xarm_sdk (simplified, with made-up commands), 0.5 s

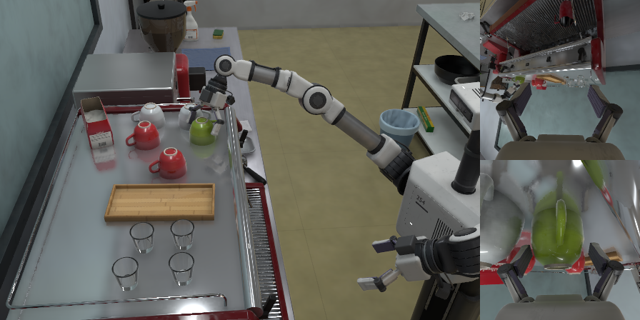R 683 -525 1470, 50 25 -83, -44 90 1, 96. L 589 213 1546, 45 -63 -63, 79 61 -5, 96. Camera 1115 708 2321, -34 -73 -60, -91 42 1
right.set_servo_cartesian([683.5, -525.1, 1470.4, 179.6, 34.1, -154.2])
right.set_gripper_position(850)
left.set_servo_cartesian([588.8, 213.4, 1546.2, -175.9, 50.7, 130.6])
left.set_gripper_position(850)

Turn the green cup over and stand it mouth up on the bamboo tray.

right.set_servo_cartesian([684.0, -524.7, 1470.5, 180.2, 33.9, -153.9])
right.set_gripper_position(634)
left.set_servo_cartesian([589.1, 213.5, 1546.1, -175.9, 50.8, 130.6])
